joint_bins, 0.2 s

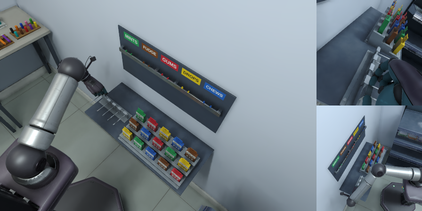R joints -8 76 34 66 111 -82 -12, 602 125 90, 20 -5 -98, -26 -97 0, 11, tips 18 28 107, 18 64 108, 6 44 63, -10 41 57, -22 41 52. Torso joints 792. Base. Camera 6 -471 1144, 52 20 -83, 42 -91 4

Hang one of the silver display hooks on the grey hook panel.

127 103 128 157 122 129 153 0 128 128 128 128 128 128 128 128 128 128 128 128 128 128 128 128 128 128 128
